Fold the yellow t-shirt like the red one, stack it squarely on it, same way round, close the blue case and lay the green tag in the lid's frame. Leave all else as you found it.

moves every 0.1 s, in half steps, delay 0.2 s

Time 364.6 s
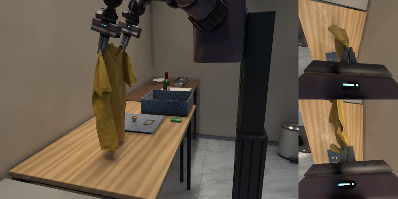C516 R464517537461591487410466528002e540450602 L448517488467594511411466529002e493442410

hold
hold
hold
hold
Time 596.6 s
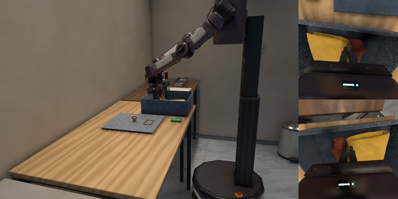C516 R523622686521597492593477470007e574511686 L512622650522597494407522530007e554524605

R505494503500500504538e495492513 L500496500501500503538
R503494504501500507500e492486525 L497496501504500506500
R500494504503500508500e492486529 L497496501503500508500
R499492502504500509500 L495494502503500508500
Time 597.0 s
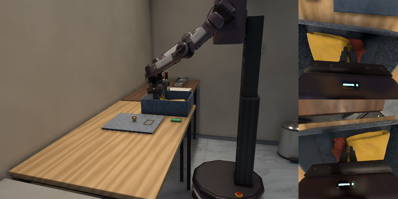C516 R522622686519598492593479470007e573510689 L511621651520598494407521530007e555525603

R501490503504500509500 L493494501504500509500
R497490505504500511500 L493494501504500511500
R496492504502500510500 L495494502504500511500
R494492504502500510500 L494494504504500511500
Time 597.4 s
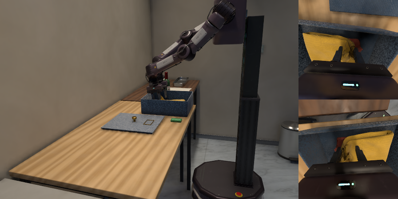C516 R520621687513599495594486470045e572506699 L509621651513599497406514530045e557529600

R495494502504500511500 L492494503504500511500
R494492504504500511500 L489492504504500511500
R491490504504500511500 L487490504504500509500
R487488504502500510500 L487488504503500508500
